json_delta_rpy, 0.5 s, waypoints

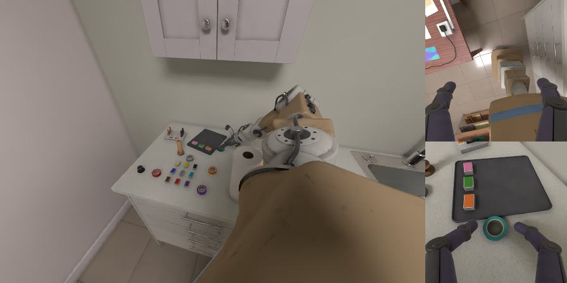R 342 -705 37, 67 -15 -72, -23 -97 -1, 58, tips 0 -38 146, 0 37 147. L 304 166 456, 0 0 -100, 0 -100 0, 126, tips 0 75 146, 0 -74 147. Base. Head -61 38. Camera 56 -79 611, 38 -68 -62, -87 -49 0

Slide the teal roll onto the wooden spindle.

{"right": {"position": {"x": 1.9, "y": -0.2, "z": -19.0}, "grip": 0.39, "thumb": {"thumb_x": 0.0, "thumb_y": 5.0, "thumb_z": -0.6}, "index": {"index_x": 0.0, "index_y": -6.0, "index_z": -1.0}}, "left": {"position": {"x": 0.1, "y": 0.0, "z": -0.1}}, "head": {"pan": 0.1, "tilt": 0.0}}
